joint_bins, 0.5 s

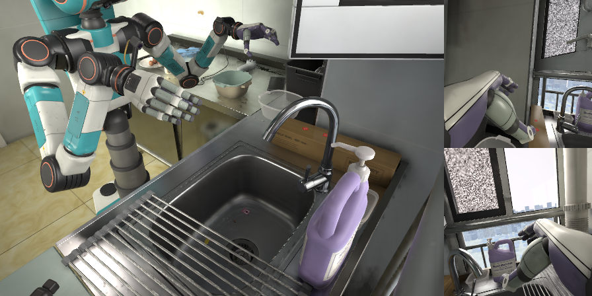R joints 46 19 -17 128 13 -81 71, 591 -99 349, 62 58 -53, 78 -48 40, 88, tips 15 -4 122, 21 100 120, 4 99 123, -12 99 120, -28 97 101. L joints -10 36 56 135 69 -58 38, 412 424 304, 74 -45 -50, -68 -53 -52, 87, tips 15 3 122, 21 -99 120, 4 -99 123, -12 -98 120, -28 -97 101. Torso joints 359. Camera 983 -441 615, -54 60 -60, 76 65 -3

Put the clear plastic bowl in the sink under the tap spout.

136 140 116 96 182 179 77 201 128 134 128 128 123 129 128 122 128 128 123 128 128 126 129 98 132 123 120 128 124 63 196 128 122 128 128 135 129 128 135 128 128 133 128 129 132 130 128
